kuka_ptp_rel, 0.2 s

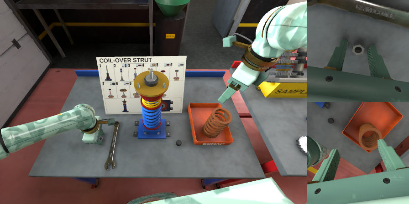R joints 131 72 -122 128 123 -92 41, 394 -303 308, 9 7 -99, 64 -77 0, 70. L joints 62 38 -90 92 82 -82 -16, 442 193 13, 1 0 -100, -99 17 -1, 37. Torso joints 312. Base. Head -10 53. Camera 149 -13 639, 59 -11 -80, -17 -98 0

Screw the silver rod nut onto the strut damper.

L: PTP_REL {A1 0.01, A2 0.02, A3 0.00, A4 0.06, A5 0.06, A6 -0.05, A7 0.03}
L: GRIP(0.0)
